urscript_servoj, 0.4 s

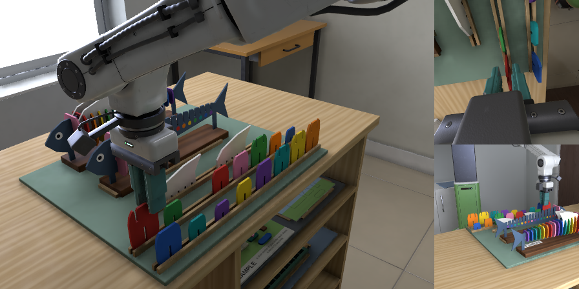R joints -107 73 112 73 -79 -64 97, 529 463 889, 0 0 -100, -93 -37 0, 20. Torso joints 583. Camera 25 604 1259, 78 -40 -48, -47 -88 -2
servoj([-1.8754, 1.2754, 1.9604, 1.2679, -1.3830, -1.1201, 1.6946])
rq_move(201)
set_torso([0.583])

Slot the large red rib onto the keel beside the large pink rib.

servoj([-1.8759, 1.2730, 1.9611, 1.2640, -1.3810, -1.1180, 1.6973])
rq_move(255)
